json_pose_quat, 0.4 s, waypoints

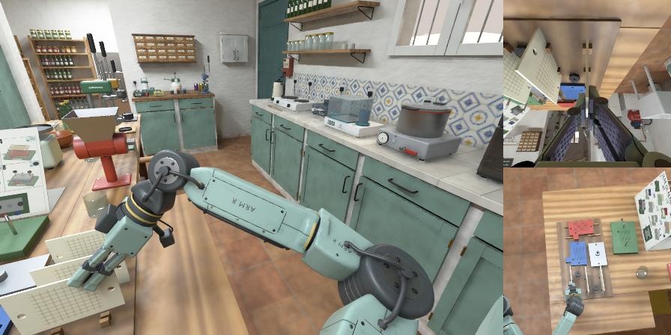R 638 -21 1018, 20 68 -71, -96 28 0, 2. Base. Camera 227 -58 1368, 70 -57 -43, -63 -77 0
{"arm": {"position": [0.638, -0.021, 1.018], "rotation": [0.306, -0.554, 0.740, 0.229], "gripper": 0.002}, "base": [0.000, 0.000, 0.000]}

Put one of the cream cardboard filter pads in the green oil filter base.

{"arm": {"position": [0.637, -0.021, 1.059], "gripper": 0.000}}
